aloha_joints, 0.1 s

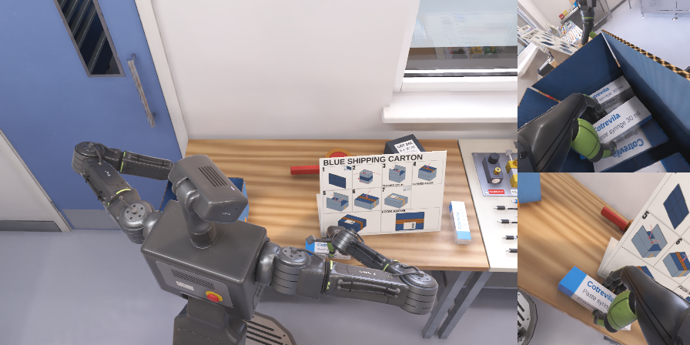R joints 57 78 -96 129 32 -40 58, 339 -256 848, -11 6 -99, 95 30 -8, 39, tips 16 21 124, 21 75 125, 4 75 125, -12 74 121, -27 73 109. L joints 91 64 -122 127 85 -33 -15, 311 161 895, -9 3 -100, -27 96 5, 48, tips 15 -14 124, 21 -78 125, 3 -78 124, -12 -77 122, -27 -76 110. Torso joints 469. Base. Camera -472 -417 2331, 55 28 -79, 36 -93 -7
[1.594, 1.120, -2.123, 2.223, 1.484, -0.577, -0.266, 0.50, 0.015, -0.014, 0.124, 0.021, -0.078, 0.125, 0.003, -0.078, 0.124, -0.012, -0.077, 0.122, -0.027, -0.076, 0.110, 1.003, 1.367, -1.682, 2.247, 0.563, -0.705, 1.018, 0.41, 0.016, 0.021, 0.124, 0.021, 0.075, 0.125, 0.004, 0.075, 0.125, -0.012, 0.074, 0.121, -0.027, 0.073, 0.109, 0.469, 0.000, 0.000, 0.000]

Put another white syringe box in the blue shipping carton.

[1.610, 1.128, -2.115, 2.235, 1.499, -0.594, -0.267, 0.51, 0.015, -0.015, 0.124, 0.021, -0.078, 0.125, 0.003, -0.079, 0.125, -0.012, -0.077, 0.122, -0.027, -0.076, 0.110, 1.003, 1.368, -1.682, 2.247, 0.563, -0.705, 1.018, 0.25, 0.017, 0.039, 0.120, 0.021, 0.063, 0.123, 0.004, 0.068, 0.124, -0.012, 0.070, 0.121, -0.027, 0.072, 0.109, 0.469, 0.000, 0.000, 0.000]
